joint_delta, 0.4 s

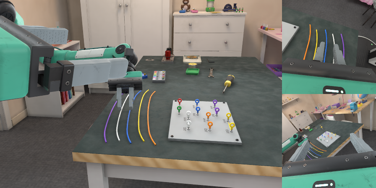R joints 34 25 -20 129 -111 60 5, 524 -40 1064, 41 90 -13, 88 -43 -21, 110. L joints -29 53 27 117 109 -73 112, 401 387 809, 27 -78 -57, -95 -32 -1, 24. Torso joints 540. Camera 691 -323 1121, -30 89 -34, 95 31 -2

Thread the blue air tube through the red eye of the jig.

L517482440464476517453500
